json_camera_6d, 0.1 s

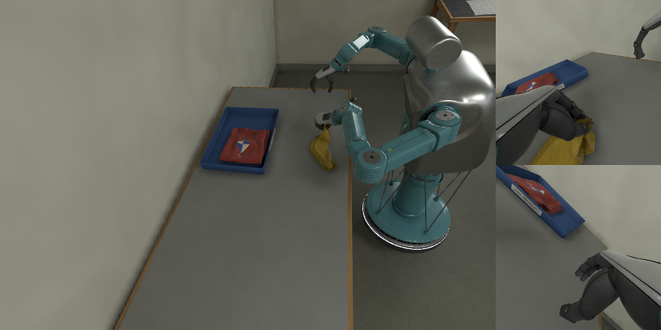R 391 -396 1518, 12 69 71, -97 -9 24, 61, tips 15 9 124, 21 85 125, 4 84 125. L 360 -179 1348, 26 34 91, 92 19 -33, 0, tips 16 -37 125, 23 -52 126, 5 -48 127. Base. Camera 962, -12 -69 -72
{"right": {"position": [0.391, -0.396, 1.518], "rotation": [-0.227, 0.717, -0.659, -0.967, -0.085, 0.240], "gripper": 0.061, "thumb": [0.015, 0.009, 0.124], "index": [0.021, 0.085, 0.125], "middle": [0.004, 0.084, 0.125]}, "left": {"position": [0.360, -0.179, 1.348], "rotation": [0.283, -0.922, 0.263, 0.924, 0.189, -0.332], "gripper": 0.000, "thumb": [0.016, -0.037, 0.125], "index": [0.023, -0.052, 0.126], "middle": [0.005, -0.048, 0.127]}, "base": [0.000, 0.000, 0.000]}

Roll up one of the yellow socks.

{"right": {"position": [0.391, -0.396, 1.518], "rotation": [-0.227, 0.718, -0.658, -0.967, -0.085, 0.240], "gripper": 0.061, "thumb": [0.015, 0.009, 0.124], "index": [0.021, 0.085, 0.125], "middle": [0.004, 0.084, 0.125]}, "left": {"position": [0.356, -0.173, 1.342], "rotation": [0.246, -0.948, 0.204, 0.931, 0.173, -0.321], "gripper": 0.000, "thumb": [0.017, -0.056, 0.118], "index": [0.020, -0.040, 0.121], "middle": [0.005, -0.041, 0.123]}, "base": [0.000, 0.000, 0.000]}
